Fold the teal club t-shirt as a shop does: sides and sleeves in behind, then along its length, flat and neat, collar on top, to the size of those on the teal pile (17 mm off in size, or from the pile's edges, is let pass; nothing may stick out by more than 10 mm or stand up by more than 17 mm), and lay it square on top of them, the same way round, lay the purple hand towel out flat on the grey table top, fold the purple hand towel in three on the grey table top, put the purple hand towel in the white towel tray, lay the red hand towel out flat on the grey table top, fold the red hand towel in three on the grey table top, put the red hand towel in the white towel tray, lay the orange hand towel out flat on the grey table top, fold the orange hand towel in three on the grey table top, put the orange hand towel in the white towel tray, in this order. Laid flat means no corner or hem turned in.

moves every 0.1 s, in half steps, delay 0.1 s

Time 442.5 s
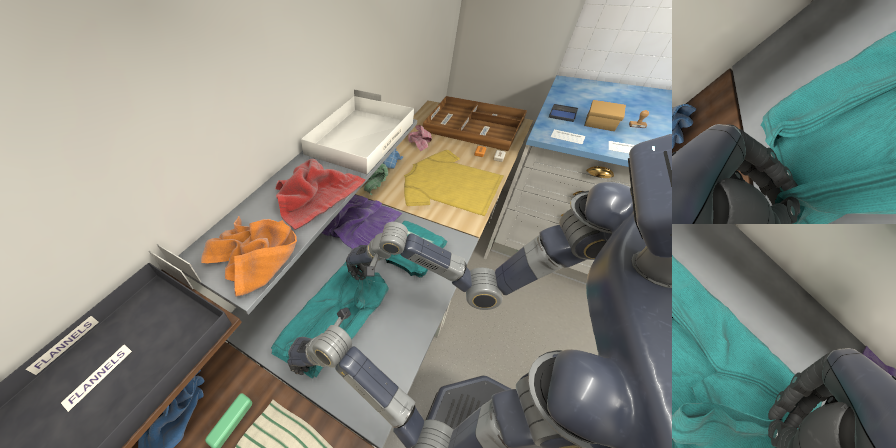C544 R501715413508600496413509549000t516545622i521557626m504554624r488551622l472553609e587699385 L464724350509599495588490453000t516456622i521442625m504444624r488448622l472446610e534702291

R474520524498500498500 L490504510498500496500
R474522524498498498500 L490508508498500496500
R476524522498498498500 L490510508
R478526520 L490510508498500498500
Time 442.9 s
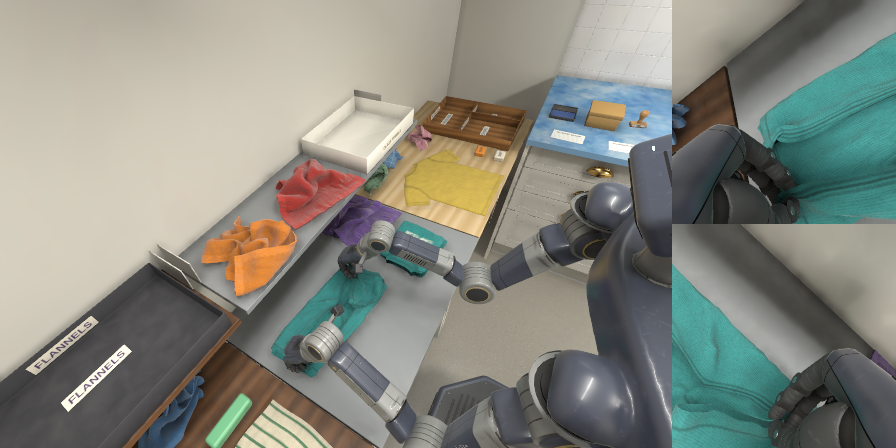C544 R495721418510599494413512548000t516545622i521557626m504554624r488551622l472553609e582695388 L461726352512599494587486453000t516456622i521442625m504444624r488448622l472446610e530700292

R480530520500500498500 L492512508498500496500
R480530520 L492514508498500496500
R482528516498498498500 L494512506498500498500
R492514510 L498506504
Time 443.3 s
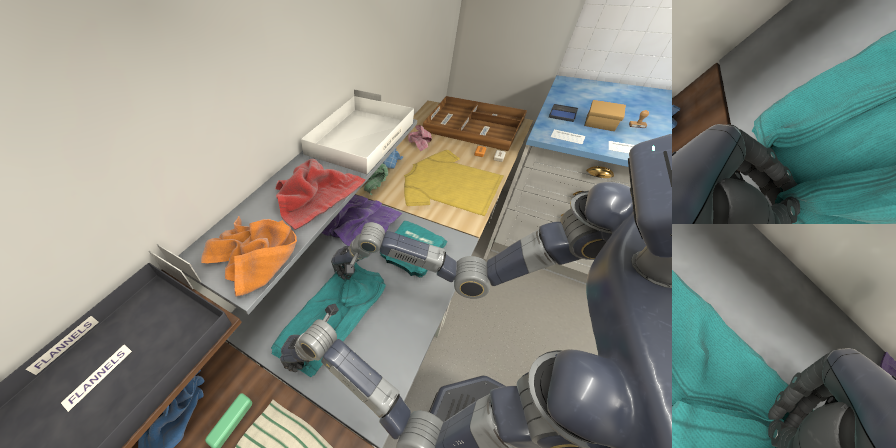C544 R490728422512599494413514547000t516545622i521557626m504554624r488551622l472553609e579691390 L459730354515599492587483453000t516456622i521442625m504444624r488448622l472446610e528698294

R500502504 L500500500500500500500
hold
R504498498
hold
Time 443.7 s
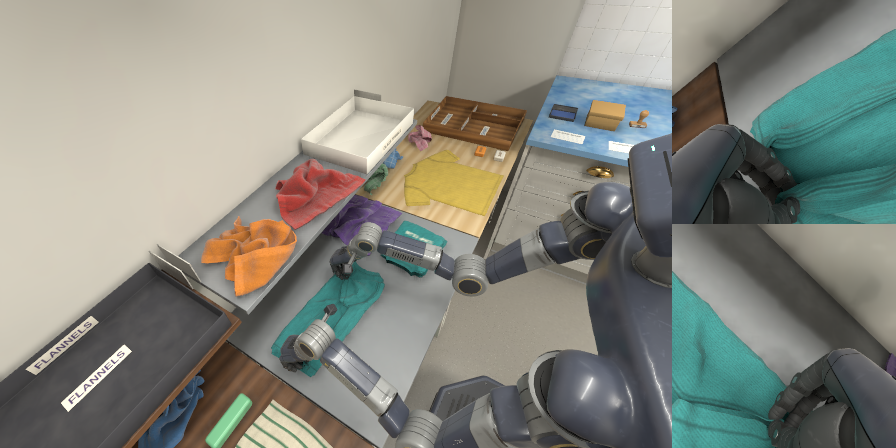C544 R490728422512599493413514547000t516545622i521557626m504554624r488551622l472553609e579691391 L459730354515599492587483453000t516456622i521442625m504444624r488448622l472446610e528698294

hold
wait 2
R498498506 L500498502
R494500510502500502500 L498498502498500498500
R494500512 L496500504
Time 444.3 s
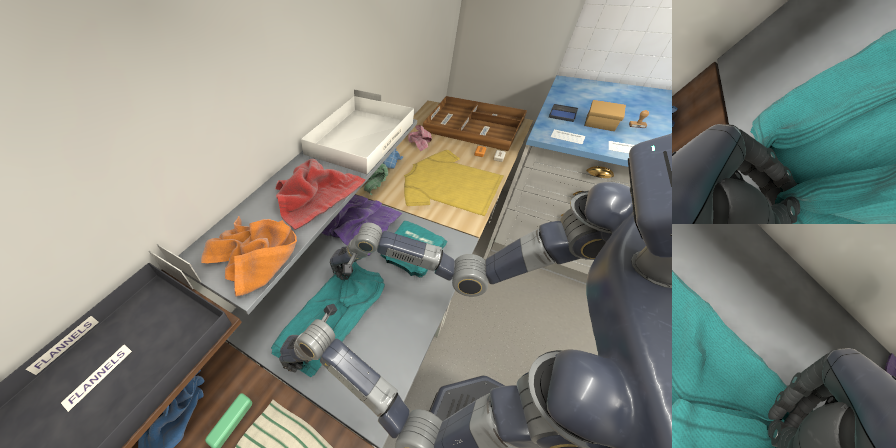C544 R489728423512599494413514547000t516545622i521557626m504554624r488551622l472553609e578690391 L458730354515598492587483453000t516456622i521442625m504444624r488448622l472446610e527698294

R494500512502500502500 L496500504500500498500
R494498512 L496500502500500498500
R494498512500500504500 L496498502498500498500
R494500512 L498498502
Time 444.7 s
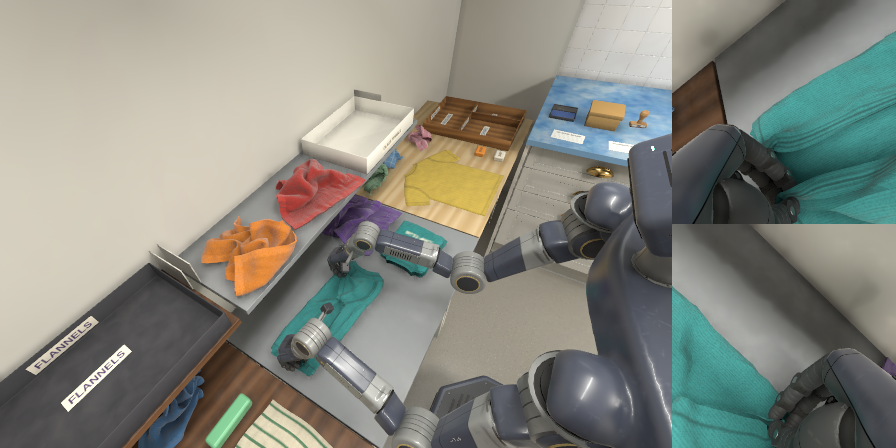C544 R487728426511599495413512547000t516545622i521557626m504554624r488551622l472553609e578689392 L457730354517598491586481454000t516456622i521442625m504444624r488448622l472446610e525696296

R496500512502502502500 L498500502
hold
L502498500500500498500
R502498500
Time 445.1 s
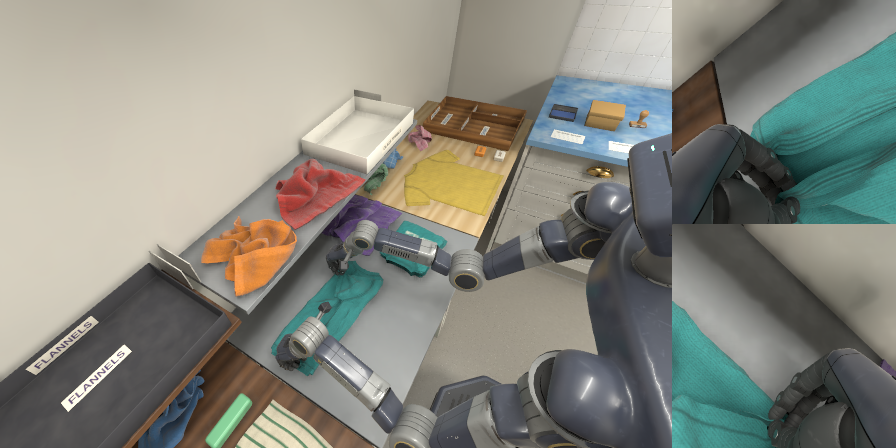C544 R486729428510599495413511548000t516545622i521557626m504554624r488551622l472553609e577688393 L456730355518598491586480454000t516456622i521442625m504444624r488448622l472446610e525695296

L502498500
hold
R502498500
R498498502500498502500t500506498i499492497m501500500r500502500l500502500 L498498502t500494497i500508497m500502499r500498500l500498500
R494498506t499494501i500500499m500505501r500507500l500508500 L496496504t499505501i500501499m500497500r500493500l501494500
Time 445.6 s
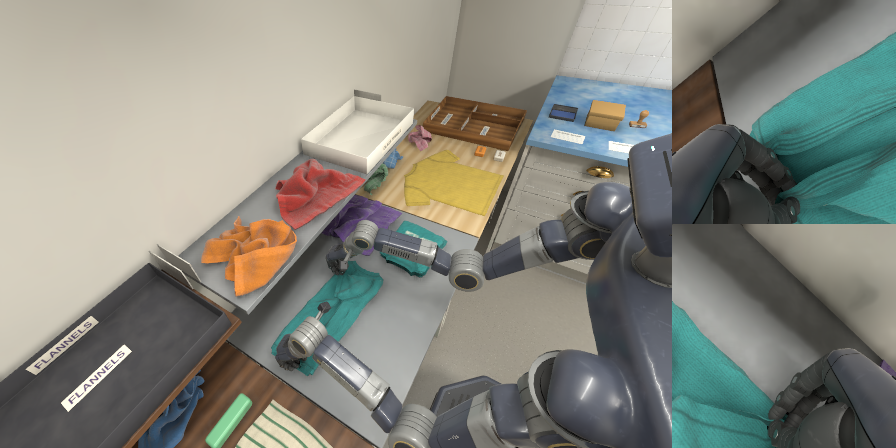C544 R486728428509599495413510548000t516545622i521557626m504554624r488551622l472553609e577688393 L456730355519598490586479454000t516456622i521442625m504444624r488448622l472446610e524695296

R496498506502500504500t499488502i500503499m500507501r500510500l500507500 L496496504t499511502i500497500m500495501r500492500l500492500
R498496504t499487502i500504500m500507501l500506500 L496498504t499513502i499495500m500494501r500492500l501493500
R500496502502500504500t500488502i500507501m500507501r500508500l500507500 L498498504t499512502i500493501m500493501r500492500l500493500
R500496502502500504500l500507500 L498496502t500506500i500496500m500496500r500495500l500495500
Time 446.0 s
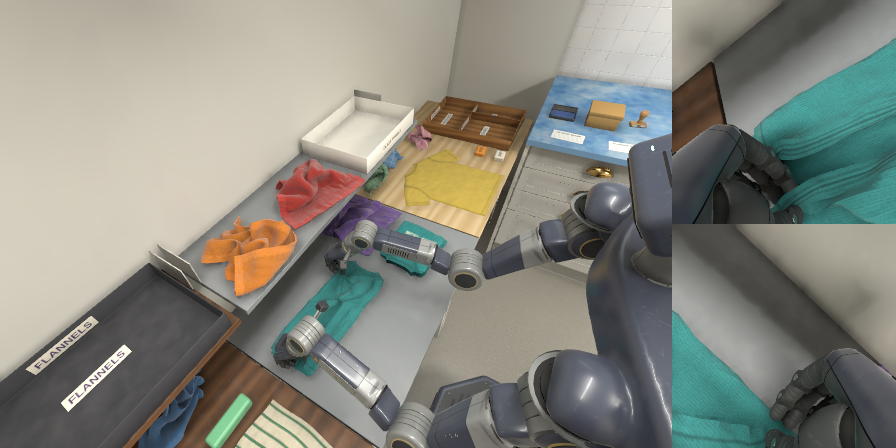C544 R484728429507600497412508548013t515533624i521561625m504561625r487561622l472561609e577688394 L455730356519598490586479454013t515467624i521439625m504439625r488439622l473437610e523694297

R502498500t500493500i500506500m500506500r500507500l500508500 Lt500506500i500494500m500494500r500493500l500493500
R504494500502500506500t500497500i500503500m500503500r500503500 L500494500500500504500t500503500i500497500m500497500r500497500l500496500
R508488498506498514500t500496500i500504500m500504500r500504500l500505500 L502486498506504512500t500504500i500496500m500496500r500496500l500495500
R512482496512496520500t500497500i500504500m500503500r500503500l500504500 L504478496512506518500t500504500i500497500m500497500r500497500l500496500
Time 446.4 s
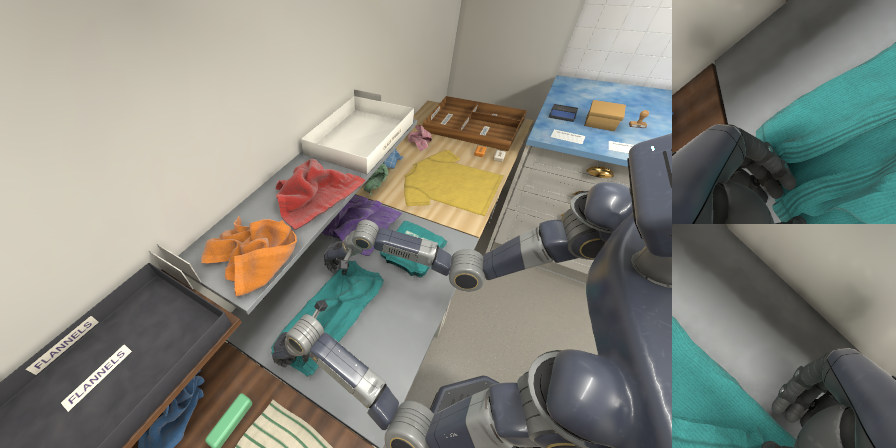C544 R484727429503600498412503548026t515526625i521567625m504567625r487568622l472570609e580691392 L454729356516598491586481453026t515473624i521433625m504433625r488432622l473431610e524695296

R516470492514496524500i500503500m500503500 L506466494512508522500t500503500
R520460492512496524500t500498500i500503500m500503500r500502500l500502500 L504456492512508522500t500503500i500497500m500497500r500498500l500498500
R522454490512496524500 L502450492514508522500
R520456490512496522500i500501500m500501500 L502452492512506520500t500501500i500499500m500499500r500499500
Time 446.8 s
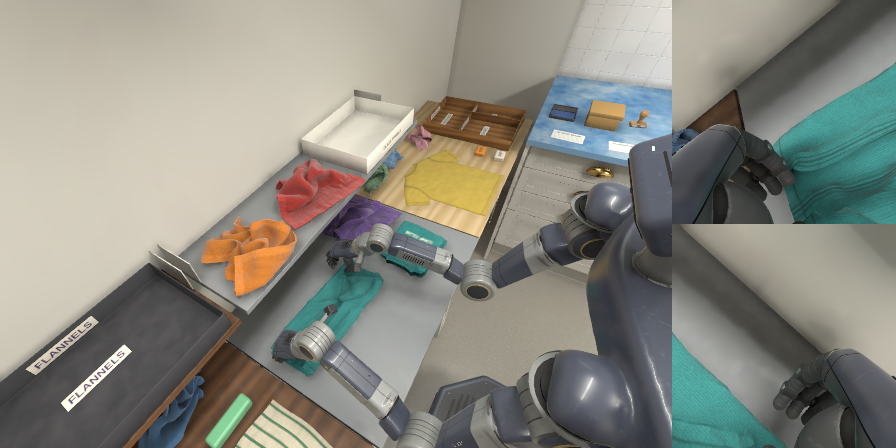C544 R486720428485599508412483544033t515523625i521571625m504571625r487571622l472573609e589700389 L454721355500600500585500447033t515477624i521429625m504429625r488429622l472427610e530700292

R514474494506496512500t500499500 L502470496506504512500
hold
hold
hold
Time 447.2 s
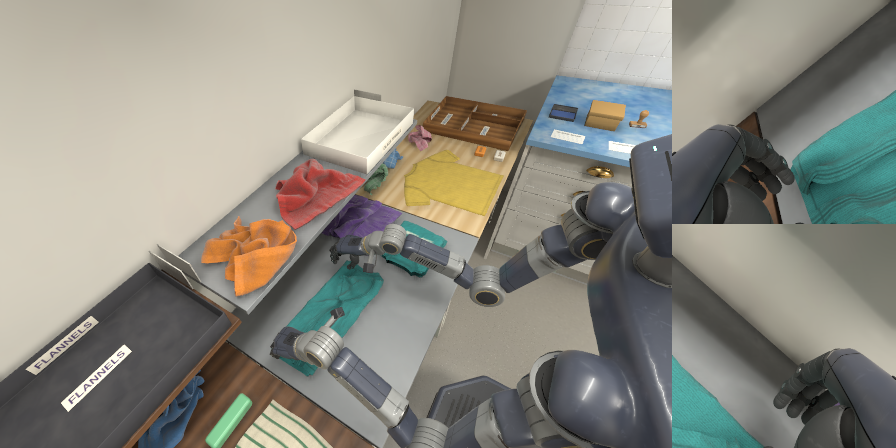C544 R488716427477597511413474542034t515522625i521572625m504572625r487571622l472574609e592702388 L453716354493600505583509445034t515478624i521429625m504429625r488428622l472427610e531701291

hold
hold
L504498500
R502498500 L504500500
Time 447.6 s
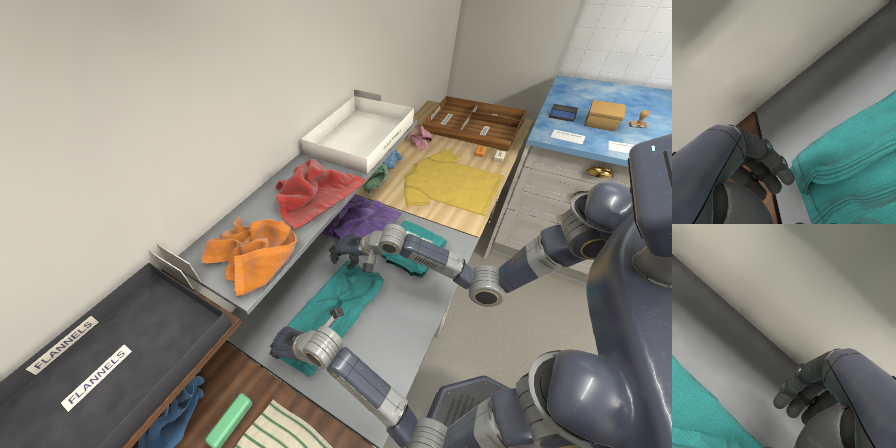C544 R488716427477597511413475542034t515522625i521572625m504572625r487571622l472574609e592702388 L453716354493600505583509445034t515478624i521429625m504429625r488428622l472427610e531701291

hold
hold
R504496496r500501500 L502498498500502500500r500499500l500499500
R508490472504492500500l500501500 L496498488498512502500e492494486
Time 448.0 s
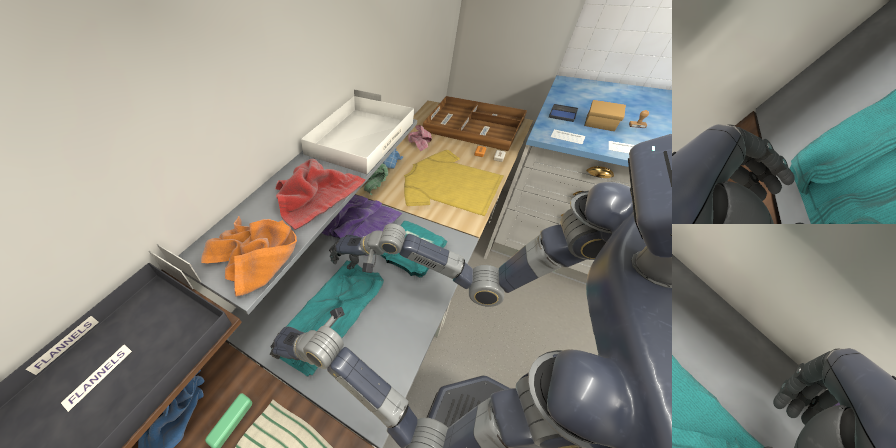C544 R488716427477597511413475542034t515522625i521572625m504572625r487571622l472574609e592702388 L453717354493600504583509445034t515478624i521429625m504429625r488428622l472427610e532701291

R510486446508482498500t500499500i500501500m500501500 L488498476496522504500t500501500i500499500m500499500
R510484434510478496500 L484498472496528506500
R510486434510478494500t500499500r500501500l500501500 L484498474496528506500l500499500
R510488436508478494500 L486498476496528504500
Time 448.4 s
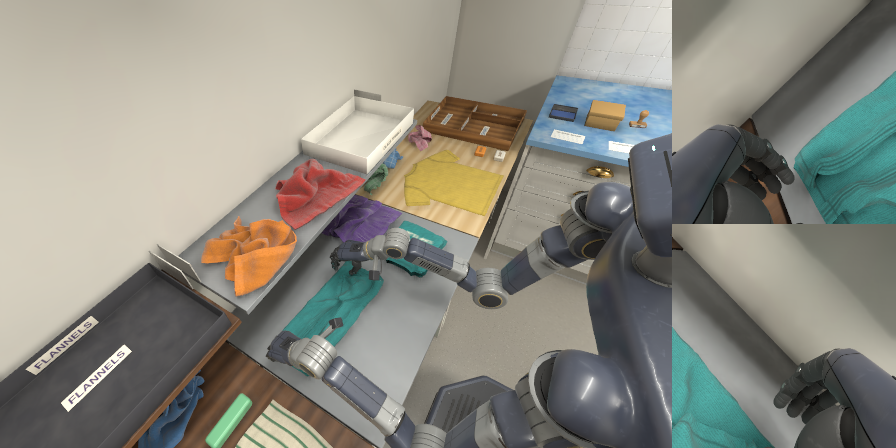C544 R490713416477596514408474528035t515522625i521572625m504572625r487572622l472574609e594703386 L450717350490599503572509432036t515478624i521428625m504428625r488427622l472426610e529699286

R510490438508478496500t500499500m500501500 L488498478496530504500t500501500i500499500m500499500r500499500
R508490438508478496500 L490498480496528506500
R506490438510478496500i500501500r500501500l500501500 L490496480496528506500l500499500
R504492438508478496500 L492498482494528504500
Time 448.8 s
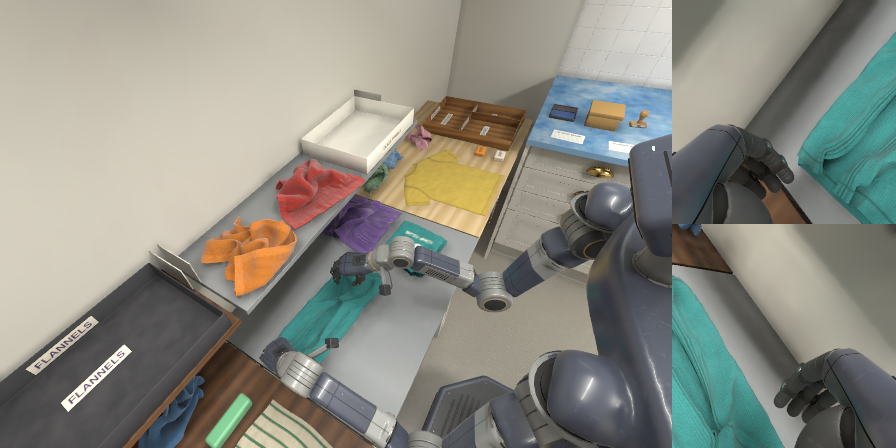C544 R491711402478596517403476511037t514521625i521572626m504573625r487573622l472575609e596704384 L447717345487599502555509417037t515479624i521427625m504427625r488427622l472425610e527697283

R502494436508478494500t501499500i500501500m500501500 L494498486494528504500t500501500i500499500m500499500r500499500
R502496440508478494500 L496498488496530504500
R500496440508478496500t500498500i500501500r500501500l500501500 L496498490496528506500t500501500l500499500
R498496440508480496500t500499500 L498498494494528506500
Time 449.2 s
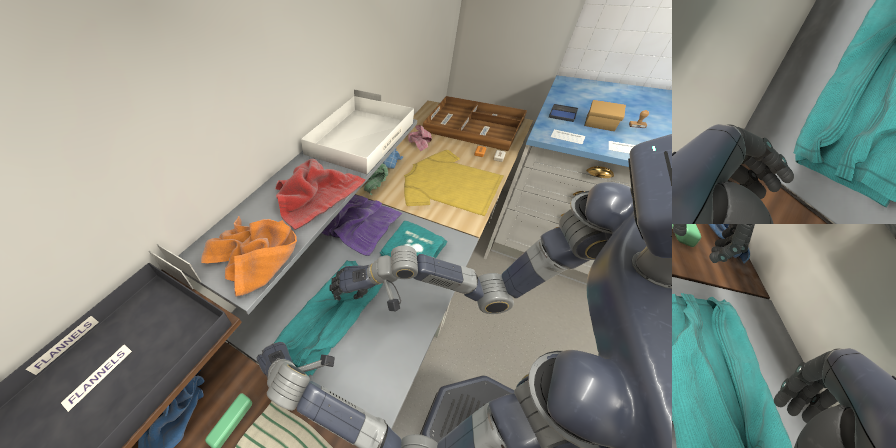C544 R491710388479596520402480493038t515520625i521574626m504574625r487574622l472576609e595704383 L445716341484599502535507407039t515480624i521426625m504426625r488426622l472424610e523693282

R496498440510480496500 L502498496494528504500
R496500442508478498500 L502498498498528504500
R496500442508478498500 L504500500500528506500
R494502442508480500500 L506502500500526506500
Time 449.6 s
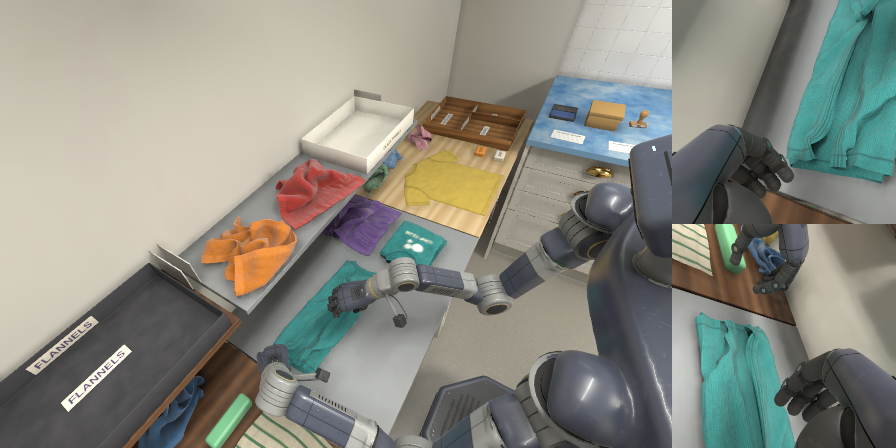C544 R490710375478595523404484476040t515520625i521574626m504574625r487575622l472577609e592703381 L444717341481598503514506401039t514480624i521426625m504426625r488426622l472423610e520690281

R492504442506480500500 L506502500498526506500
R492506442506480500500 L506504500498526504500
R492508442508480500500 L508506500500526504500
R490510442508480500500 L508506500500526506500
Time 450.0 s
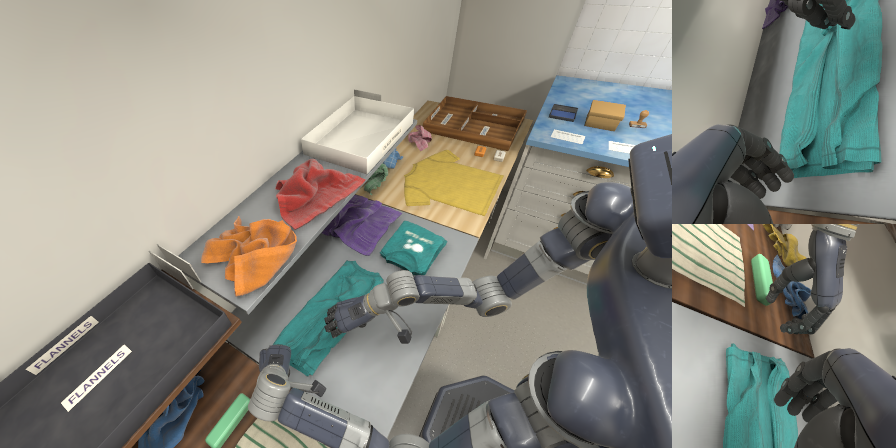C544 R488711362475593525409486461040t515520625i521574626m504574625r487575622l472577609e590701379 L445718341478597506494505400039t515480624i521426625m504426625r488426622l472423610e518688281

R490512442506480500500 L508508500498526506500
R490514442506480498500 L512510500498526504500
R488514442508480500500 L512510502500526504500
R486516442508480500500 L514510504500526506500
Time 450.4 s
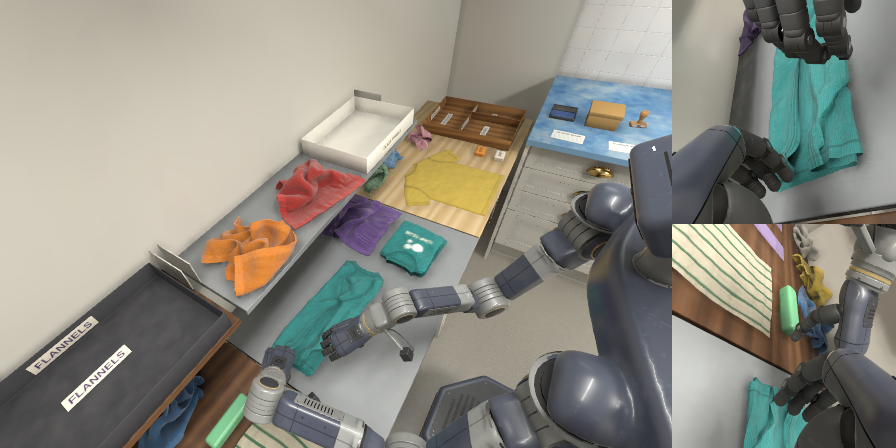C544 R485714349472592527416490446040t515520625i521574626m504574625r487575622l472577609e586698376 L447720341476597510474504404039t515480624i521426625m504426625r488426622l472423610e517687282

R484516442506480500500 L514510506498526506500
R484518444506480500500 L516512506498526504500
R484520446508480500500 L516512508500526504500e490488502
R482522444508478500500 L518514510500526504500
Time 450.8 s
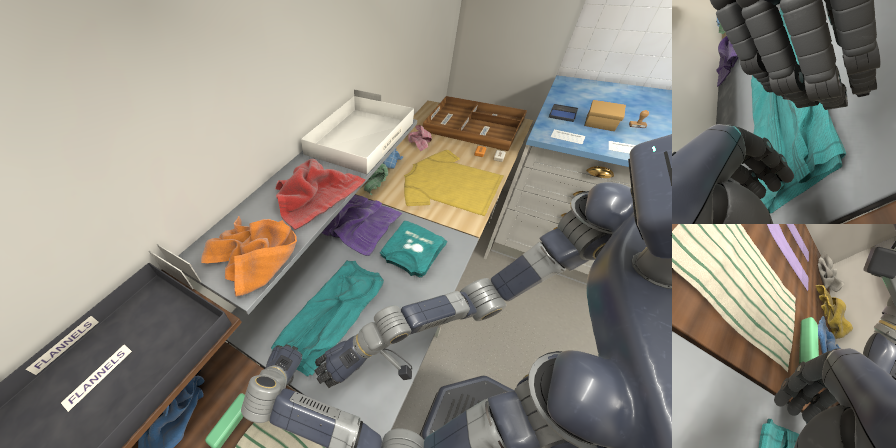C544 R480718336468591527425494434040t515520625i521574626m504574625r487575622l472577609e581694372 L449723342475596515455502411039t515480624i521426625m504426625r488426622l472423610e515685283

R482520448506480500500 L518512508498524506500
R490512468 L514506508500516504500
R498502490500496500500
hold
